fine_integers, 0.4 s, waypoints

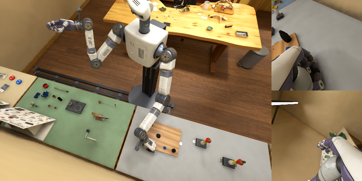R 451 -447 623, 99 3 11, 2 -100 2, 96, tips 15 -12 123, 21 106 124, 4 106 125, -13 107 122, -28 104 102. L 595 470 -15, 24 7 -97, 25 -97 -1, 2, tips 18 -34 106, 19 -58 108, 7 -44 67, -10 -40 60, -21 -40 54. Base. Camera 736 475 1186, -38 -32 -87, -61 79 -2
45112,-44725,62276,-20974,-473,-23316,9600,1493,-1204,12306,2112,10565,12424,394,10633,12532,-1255,10669,12163,-2815,10436,10223,59520,47013,-1505,-30558,-3935,-3782,208,1795,-3367,10592,1908,-5790,10821,652,-4362,6741,-979,-4043,5969,-2084,-4001,5400,0,0,0

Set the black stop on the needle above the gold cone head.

45108,-44723,62278,-20980,-477,-23310,9600,1492,-1200,12307,2112,10562,12425,393,10631,12533,-1256,10666,12164,-2815,10434,10224,59039,47498,1127,-30532,-4061,-3783,14,1858,-3674,10477,1908,-5290,10521,652,-4362,6441,-979,-4143,5669,-2084,-4001,5200,4,-10,1
